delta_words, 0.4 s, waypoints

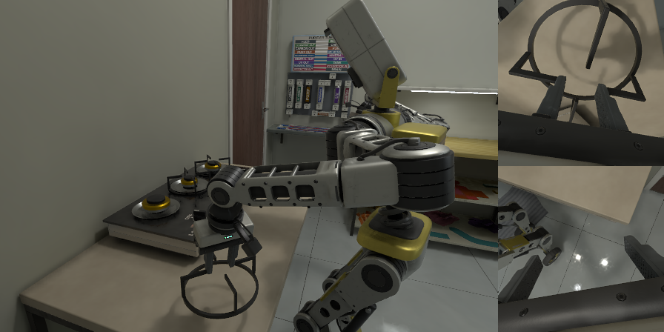R 475 283 1282, -45 88 -11, -23 0 97, 110. L -56 393 499, -11 97 23, -90 0 -44, 40. Base. Camera 517, 1 32 95, 100 -2 0

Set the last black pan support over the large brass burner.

R right 0 open 1 L left 67 up 59 away 50 tipaway 0 open 10 B500500500
